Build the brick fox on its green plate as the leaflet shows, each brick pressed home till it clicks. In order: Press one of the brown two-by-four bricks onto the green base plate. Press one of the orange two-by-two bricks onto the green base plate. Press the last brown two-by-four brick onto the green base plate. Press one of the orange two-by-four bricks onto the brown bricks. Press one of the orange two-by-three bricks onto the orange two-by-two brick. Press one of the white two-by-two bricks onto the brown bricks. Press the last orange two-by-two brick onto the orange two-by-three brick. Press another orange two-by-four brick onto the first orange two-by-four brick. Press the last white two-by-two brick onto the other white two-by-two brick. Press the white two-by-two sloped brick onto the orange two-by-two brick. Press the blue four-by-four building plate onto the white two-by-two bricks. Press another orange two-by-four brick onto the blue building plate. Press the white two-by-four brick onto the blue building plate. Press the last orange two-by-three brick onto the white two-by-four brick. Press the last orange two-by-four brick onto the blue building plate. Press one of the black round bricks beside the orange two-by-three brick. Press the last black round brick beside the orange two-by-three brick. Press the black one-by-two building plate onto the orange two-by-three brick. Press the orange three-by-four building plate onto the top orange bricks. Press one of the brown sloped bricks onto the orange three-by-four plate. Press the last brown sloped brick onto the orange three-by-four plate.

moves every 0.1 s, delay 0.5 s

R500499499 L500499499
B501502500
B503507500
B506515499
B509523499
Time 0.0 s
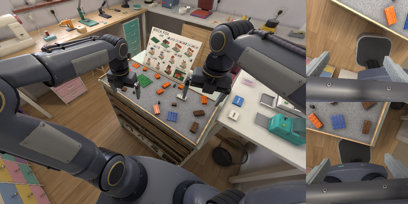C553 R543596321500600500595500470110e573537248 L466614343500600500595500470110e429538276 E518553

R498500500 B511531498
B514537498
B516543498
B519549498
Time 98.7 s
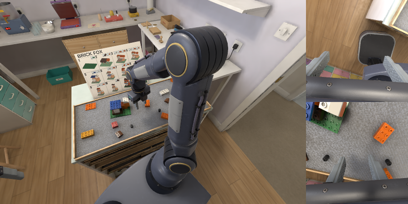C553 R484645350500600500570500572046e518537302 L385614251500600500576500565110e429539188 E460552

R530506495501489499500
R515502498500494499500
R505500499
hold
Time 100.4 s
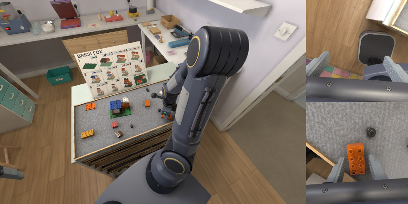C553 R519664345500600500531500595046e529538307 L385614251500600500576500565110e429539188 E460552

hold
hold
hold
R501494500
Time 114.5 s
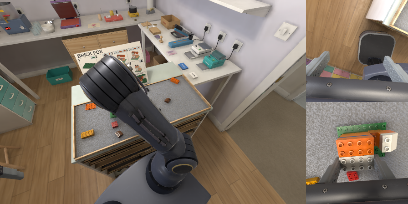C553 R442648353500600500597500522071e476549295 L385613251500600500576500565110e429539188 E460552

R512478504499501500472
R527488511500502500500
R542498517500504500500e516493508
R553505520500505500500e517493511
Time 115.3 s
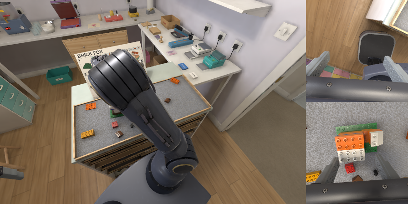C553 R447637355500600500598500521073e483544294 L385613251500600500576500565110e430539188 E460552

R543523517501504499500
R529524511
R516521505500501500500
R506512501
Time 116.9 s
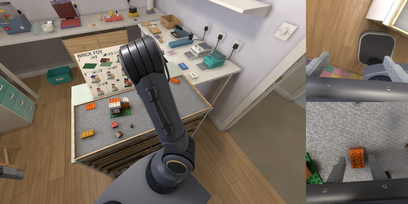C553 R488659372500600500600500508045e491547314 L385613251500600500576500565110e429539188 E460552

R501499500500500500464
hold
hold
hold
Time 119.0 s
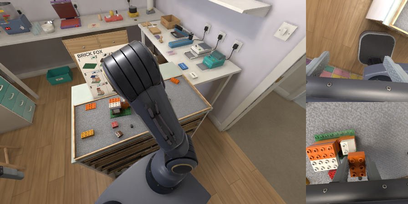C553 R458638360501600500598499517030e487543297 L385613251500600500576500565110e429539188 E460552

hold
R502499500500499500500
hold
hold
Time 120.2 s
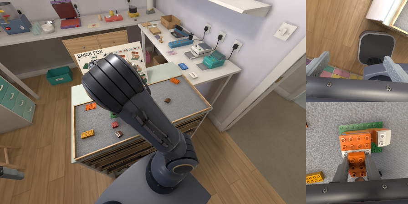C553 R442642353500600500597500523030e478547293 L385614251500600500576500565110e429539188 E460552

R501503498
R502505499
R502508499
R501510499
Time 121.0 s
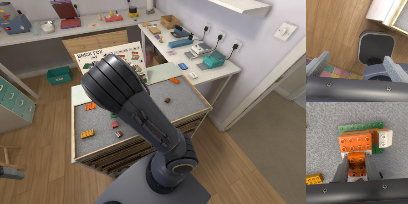C553 R442643353500600500597500523030e478547294 L385614251500600500576500565110e429539188 E460552

R501500499500500500511
R501499499
hold
hold
hold
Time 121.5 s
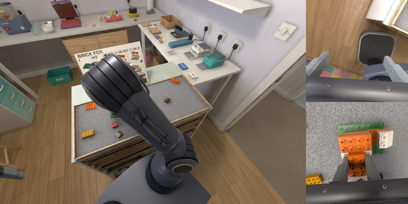C553 R442643353500600500597500523030e477547294 L385614251500600500576500565110e429539189 E460552

hold
R501497500
R501487500
R502475500
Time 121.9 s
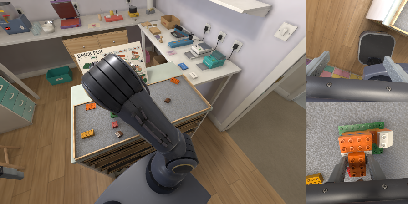C553 R442643353500600500597500523041e478547294 L385614251500600500576500565110e429539188 E460552

R504468502
R510468507500502500536
R526480518499507500500e511495506
R543495530499511500500e510498514
R553508538500513500500e510500522
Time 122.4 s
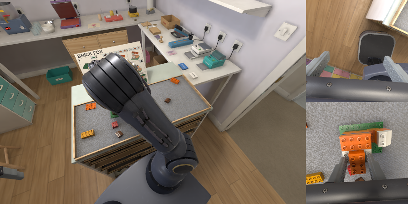C553 R442640353500600500597500523041e479547293 L385614251500600500576500565110e430539188 E460552

R556513540500513500500e509502526
R557514541500514500500
R555514540500514500500
R555514539501514500500
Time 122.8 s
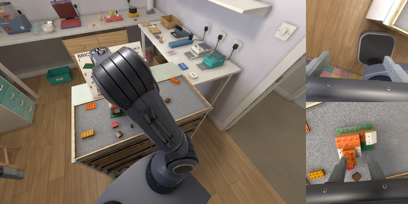C553 R450630358500600500599500516042e484543293 L385614251500600500576500565110e429539188 E460552

R556514540501514500500
R555514539501513500500e506517536
R556514540500513500500
R555514540500513499500
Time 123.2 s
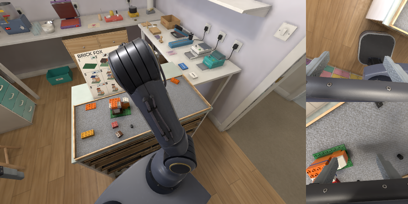C553 R472635375500600499600500496077e488544304 L385614251500600500576500565110e429539188 E460552

R555513539501514500500
R555514539501514500500
R556514540501514500500
R554514539500513500500e523538540
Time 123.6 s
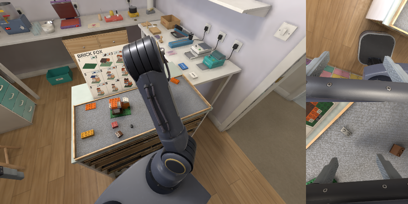C553 R496641392500600500597500477077e492549319 L385613251500600500576500565110e429539188 E460552

R553513537500513500500
R543511530501511500500
R529507520501507500500
R514502509501504500500
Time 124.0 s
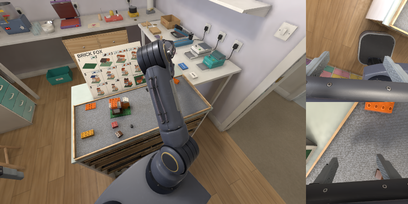C553 R519647409500600500591500458077e498560336 L385613250500600500576500565110e429539188 E460552

R504500503
hold
hold
hold
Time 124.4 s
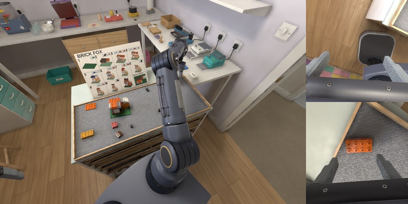C553 R538653423500600499582500443077e510576351 L385613250500600500576500565110e429539188 E460552

hold
R500498498
hold
hold
hold
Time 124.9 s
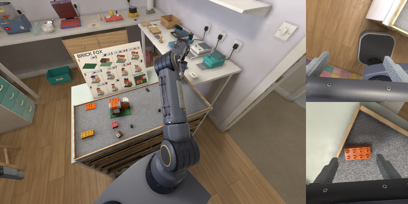C553 R541653425500600500581500441077e513579354 L385614250500600500576500565110e429539188 E460552

R500507498
R500515497
R500520497
R500519498
R500516499
R500511499500501500460
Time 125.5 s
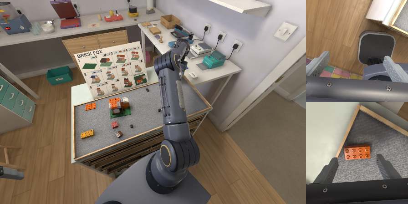C553 R541653425500600500581500441077e513579353 L385614250500600500576500565110e429539188 E460552

R500507499500501500460
R500503499500500500460
hold
R500499499500500500460
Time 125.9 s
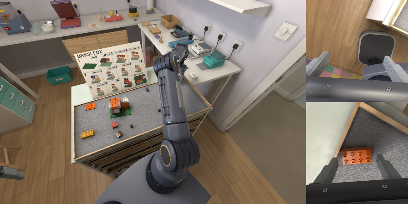C553 R540661424500600500581500441077e512581355 L385614250500600500576500565110e429539188 E460552

R500498499500500500490
R500498499500500500490
R500499499501500500490
R500499499
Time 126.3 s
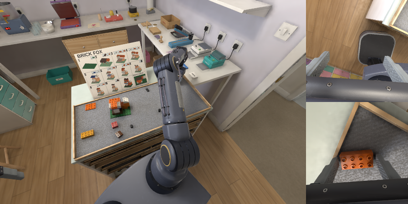C553 R540665425500600500580500441068e512583355 L385614250500600500576500565110e429539188 E460552

hold
hold
hold
hold
R501492499
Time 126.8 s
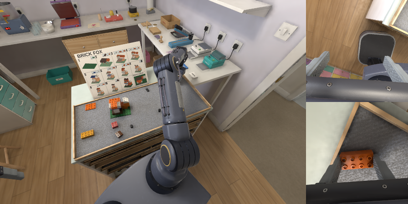C553 R540665425500600500580500441062e512583355 L385614250500600500576500565110e429539188 E460552

R500484498
R494475495500498500500
R486472489499496500500e488483489
R469473480500493500500
R455479470500489500500
R448484465500487499500
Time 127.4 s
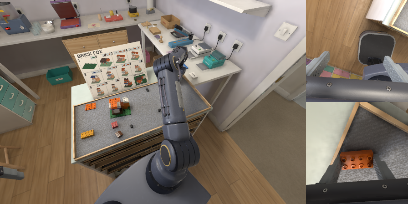C553 R541663425500600500580500441062e512582355 L385614250500600500576500565110e429539188 E460552

R446487464499486500500
R445488464499486500500e475474465
R446488464500487500500e477477465
R444488463500487500500e480479464
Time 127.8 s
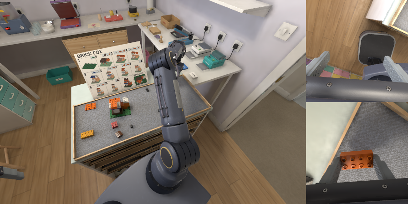C553 R531652419500600500585501447062e507574349 L385613250500600500576500565110e429539188 E460552

R445488464500486500500e484482466
R445488464499486500500e485485467
R445489464499486500500e487488469
R446489464499487500500e488490470
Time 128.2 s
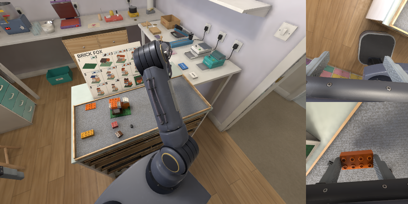C553 R509647404500600500594500465062e496560335 L385614250500600500576500565110e429539188 E460552

R445488464500486501500e488492471
R446488465500486501500
R446489465500486500500
R447489465500487500500
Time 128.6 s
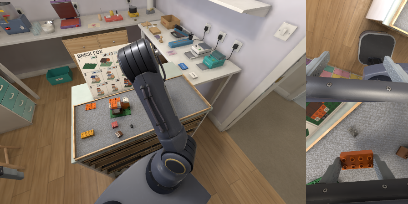C553 R485642389501600500599499484062e489551320 L385614251500600500576500565110e429539188 E460552

R449489466500488500500
R461492474499490501500
R473494481499493501500e490503490
R487496491500496501500e493502494
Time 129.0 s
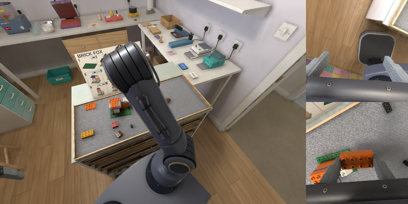C553 R462638375500600500600500505062e484548307 L385614251500600500576500565110e429539188 E460552

R496498497500499500500e497501498
hold
R502500500
hold
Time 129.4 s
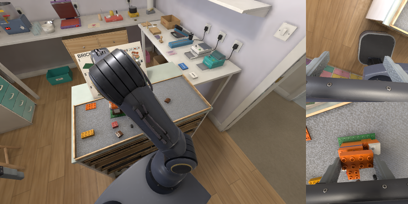C553 R443634362500600500598500521062e480547299 L385614251500600500576500565110e430539188 E460552

hold
R502500500
R502500501
hold
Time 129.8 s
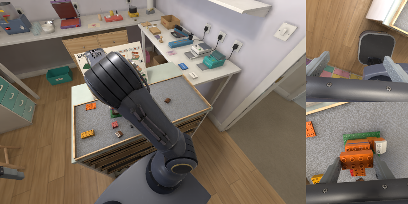C553 R440634361500600500597500523062e478548297 L385614251500600500576500565110e429539188 E460552

hold
hold
R502509500
R502518500
R501519500
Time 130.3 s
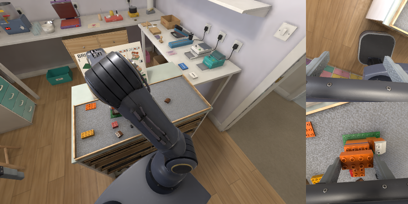C553 R440634361500600500597500523062e478548297 L385614251500600500576500565110e429539188 E460552

R501515499
R501508498
R502502497
R502501499
R502501501
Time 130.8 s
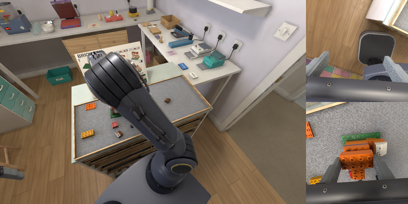C553 R441637361500600500597500523062e477549298 L385614251500600500576500565110e429539188 E460552

R501501501
R500502501
R500504500
R501507500
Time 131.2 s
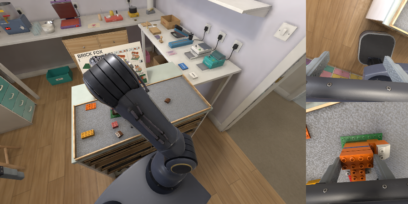C553 R441642361500600500597500523062e476550299 L385614251500600500576500565110e429539188 E460552

R501511500
R501514501
hold
R501512501
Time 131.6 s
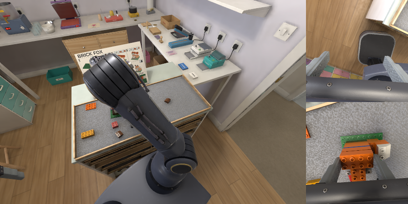C553 R441642361500600499597500523062e475550299 L385614251500600500576500565110e429539188 E460552

hold
hold
R501505500
R501500500500500500511
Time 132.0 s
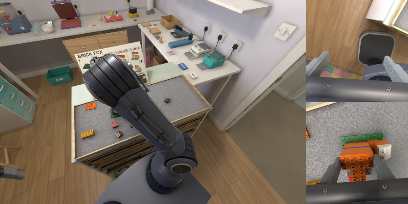C552 R440643361500600500597500523062e475550300 L385614251500600500576500565110e429539189 E460552

R501499500
hold
hold
hold
hold
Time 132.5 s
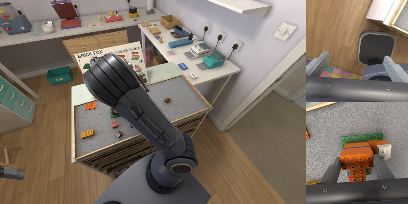C553 R440642361500600500597500523062e475550300 L385614251500600500576500565110e429539189 E460552

R502497500
R502489500
R502479498
R505472493
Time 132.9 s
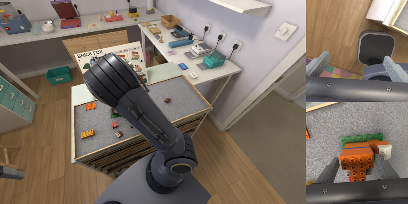C553 R441642361500600500597500523073e476550299 L385614251500600500576500565110e429539188 E460552

R512472486500500500460e516487484
R524487471500500500460
R536504458500500500460
R540517451
R541524451500500500463e533486475
